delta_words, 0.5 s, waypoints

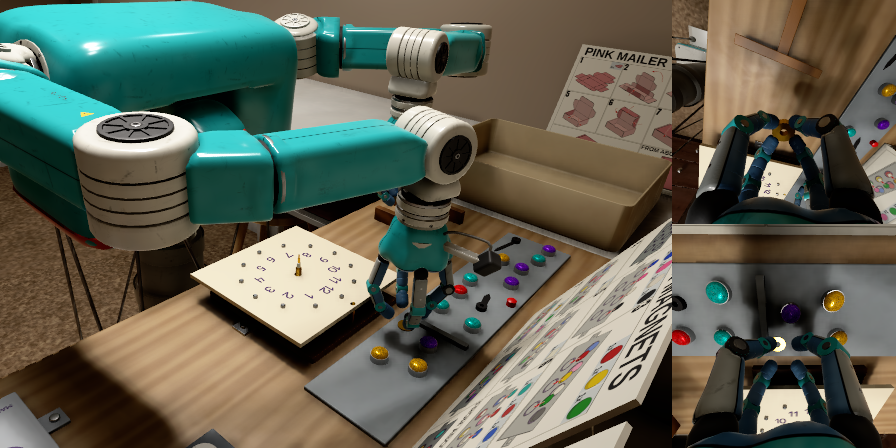R 110 382 526, -1 100 0, -100 -1 -7, 27, tips 0 -20 123, 20 0 123, 0 20 123, -20 0 123. L 121 326 743, 1 100 0, 91 -1 41, 21, tips 0 16 123, 17 0 123, 0 -18 123, -17 0 123. Base. Camera 419, 3 46 89, 100 -6 0

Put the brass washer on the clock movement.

R left 3 down 8 near 1 open 1t500500499i500500500m500500500r501500500 L close 15t500495498i494502497m499506497r507502497 B500500500
